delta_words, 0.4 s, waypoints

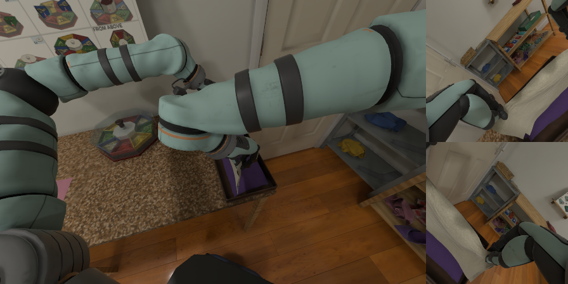R 43 305 190, 0 100 0, 97 0 23, 0, tips 13 33 105, 18 43 106, 4 40 105. L -9 283 374, 0 100 -1, -97 0 -23, 0, tips 10 -42 99, 16 -30 100, 4 -49 104. Base. Head 20 36. Camera 1265, -7 75 66, 100 9 0

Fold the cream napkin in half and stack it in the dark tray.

R left 4 tipaway 0t502525489i498484492m500493496 L left 4 cw 1t506483490i498511493m500508496 E503500
